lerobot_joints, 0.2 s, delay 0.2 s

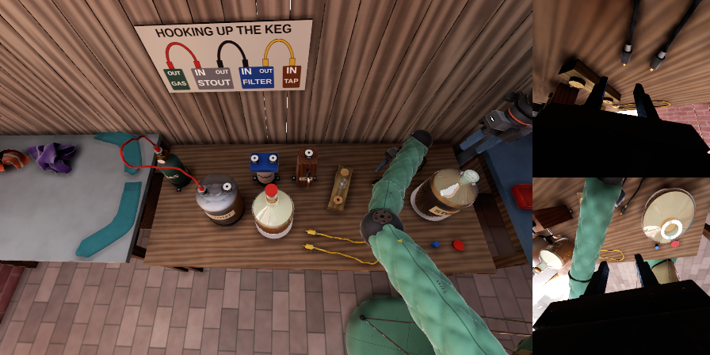R joints 107 68 -109 128 -82 68 90, 611 -270 452, 6 28 -96, -52 -81 -27, 46. L joints 62 -9 -92 54 -126 107 -20, 753 -207 90, -4 54 -84, -100 -6 0, 46. Torso joints 807. Base. Camera 520 458 1125, 42 -17 -89, -47 -88 -5
{"right_j1.pos": 107.1, "right_j2.pos": 67.6, "right_j3.pos": -109.4, "right_j4.pos": 128.2, "right_j5.pos": -81.7, "right_j6.pos": 67.5, "right_j7.pos": 89.6, "right_grip.pos": 42, "left_j1.pos": 61.5, "left_j2.pos": -9.4, "left_j3.pos": -91.6, "left_j4.pos": 54.3, "left_j5.pos": -126.2, "left_j6.pos": 107.2, "left_j7.pos": -19.8, "left_grip.pos": 42, "t1.pos": 807.5, "forward.pos": 0.0, "left.pos": 0.0, "turn_left.pos": 0.0}

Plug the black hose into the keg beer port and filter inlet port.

{"right_j1.pos": 107.1, "right_j2.pos": 67.7, "right_j3.pos": -109.4, "right_j4.pos": 128.1, "right_j5.pos": -81.8, "right_j6.pos": 67.5, "right_j7.pos": 89.4, "right_grip.pos": 42, "left_j1.pos": 60.9, "left_j2.pos": -9.9, "left_j3.pos": -92.5, "left_j4.pos": 52.7, "left_j5.pos": -126.7, "left_j6.pos": 106.2, "left_j7.pos": -20.1, "left_grip.pos": 42, "t1.pos": 807.4, "forward.pos": 0.0, "left.pos": -0.1, "turn_left.pos": 0.0}
